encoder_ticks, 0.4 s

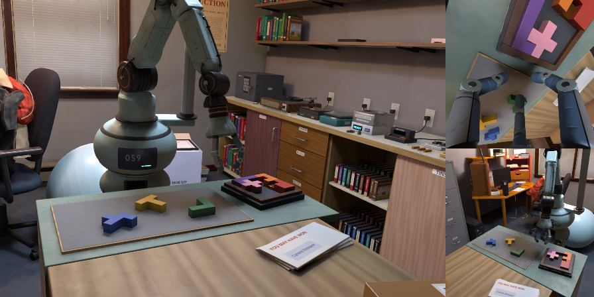R joints -29 27 117 -16 14 25, 437 245 100, 27 13 -95, 91 29 30, 45, tips 0 -30 147, 27 15 147, -26 15 147. Torso joints 296. Base. Camera 1531 -70 438, -94 26 -24, 25 97 6
1719,2355,3378,1862,2202,2338,45,0,-30,147,27,15,147,-26,15,147,296,0,0,2048

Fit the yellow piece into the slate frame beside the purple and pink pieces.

1847,2354,3364,1962,2238,1940,45,0,-31,147,27,15,147,-26,15,147,296,0,0,2048
